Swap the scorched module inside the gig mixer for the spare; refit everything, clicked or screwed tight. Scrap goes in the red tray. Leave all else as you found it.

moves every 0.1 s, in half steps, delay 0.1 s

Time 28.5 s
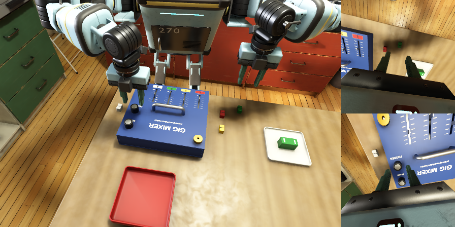C549 R472623369501600503598499481042e415573418 L566616381499600500598501479042e633575419

hold
R500520500498498502500
R500538502
R500544502498500500500
R500536500
R500524500
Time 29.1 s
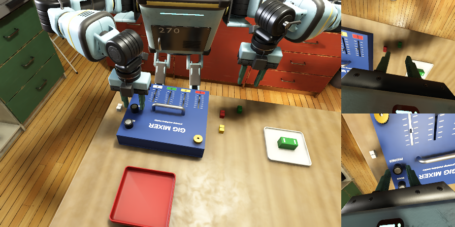C549 R472630369501600501598500482042e414576417 L566616381499600500598501479042e633575419

hold
R500500500
hold
R500500500500500500460
R500500500500500500460
R500500500500500500463
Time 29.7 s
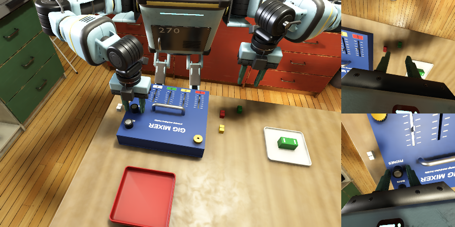C549 R472633369501600501598500481030e414578417 L566616381499600500598501479042e633575419

hold
R502498500
R502492500
R502484500
R502478500
R502472500
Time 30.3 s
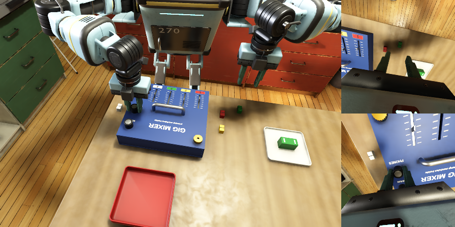C549 R472632369501600501598500481026e414578417 L566616381499600500598501479042e633575419

R502474500
R500496500
hold
hold
hold
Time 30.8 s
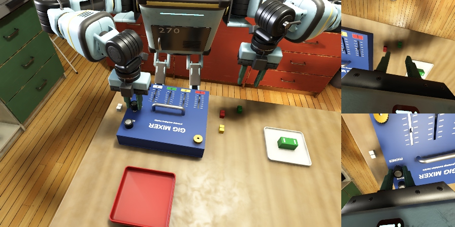C549 R472629369501600501598499481026e414576417 L566616381499600500598501479042e633575419

R500500500
R500488500e502486502
R498466500
R484448499
R462446497
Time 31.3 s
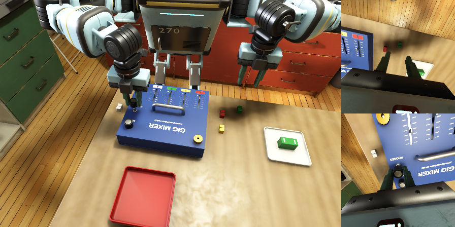C549 R472624369501600501598499482026e414574418 L566616381499600500598501479042e633575419

R442472494
R428514493
R430556493
R446584496
R466596498e479540509
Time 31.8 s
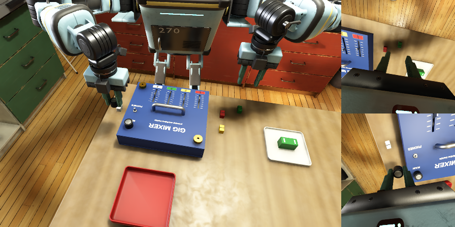C549 R455629368501600501598499481026e404577424 L566616381499600500598501479042e633575419

R482596499e490538501
R492582499e496536498
R498560500e498524500
R500532500e502512496
R500514500
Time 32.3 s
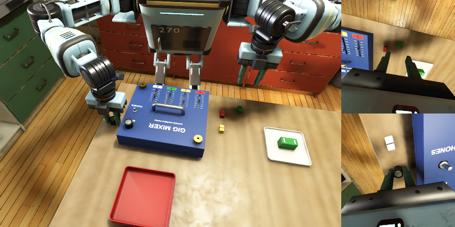C549 R452647367501600501598499481026e402585424 L566615381499600500598501479042e633574419

hold
hold
hold
R500502500502500500516
hold
hold
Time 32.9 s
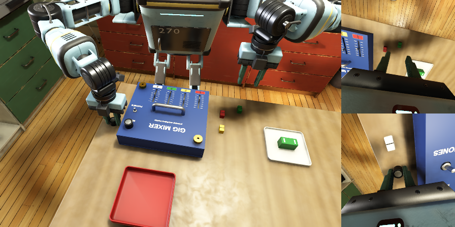C549 R452648367501600502598500481029e402585424 L566615381499600500598501479042e633575419

hold
R500486500
R500464500
R502436498
R504412496
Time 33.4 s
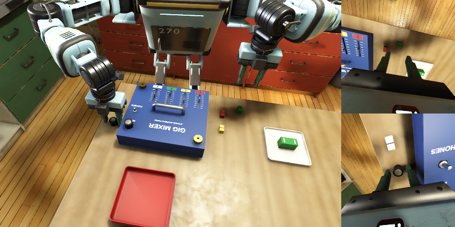C549 R452643367501600502598500481042e402582424 L566616381499600500598501479042e633575419

R515402489
R528404478
R547428463
R564468448e579478455
R566502446
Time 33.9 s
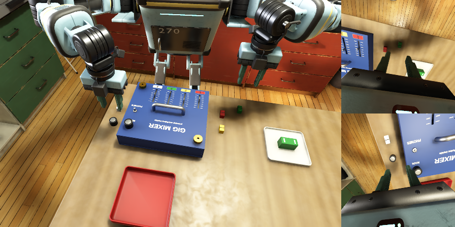C549 R458622362501600502598499481042e410574420 L566615381499600500598501479042e633575418

R551518457
R532520474
R513508489
hold
hold
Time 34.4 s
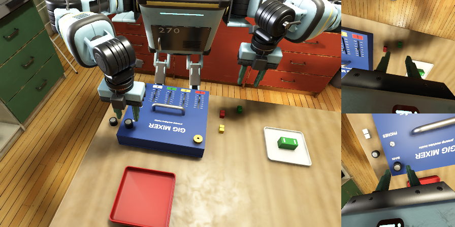C549 R470624353501600502598500482042e424574413 L566616381499600500598501479042e633575419

hold
hold
R498518498
R496536498
R496544500
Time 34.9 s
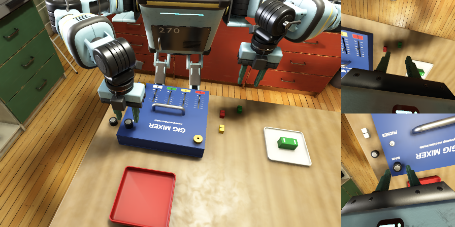C549 R469626353501600502598499481042e424575413 L566616381499600500598501479042e633575419

R498536500
R500522500
R500508500
hold
hold
R500500500500500498460
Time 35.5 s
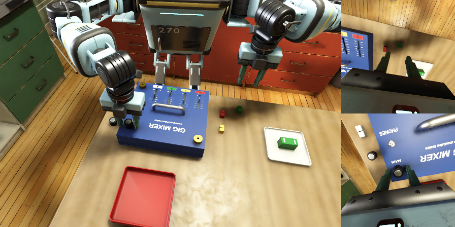C549 R469632353501600502598500481042e423579413 L566616381499600500598501479042e633575419

R500500500500500498460
R500500500500500500465
hold
R500496500
R500488500
R500480502
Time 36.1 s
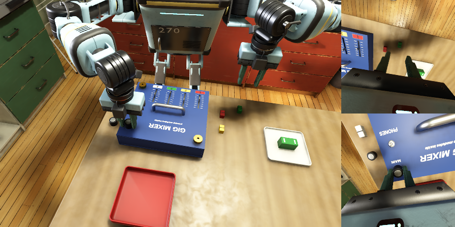C549 R469632353501600502598499481026e423579413 L566616381499600500598501479042e633575419

R500474502
R500470500
R500470500
hold
hold
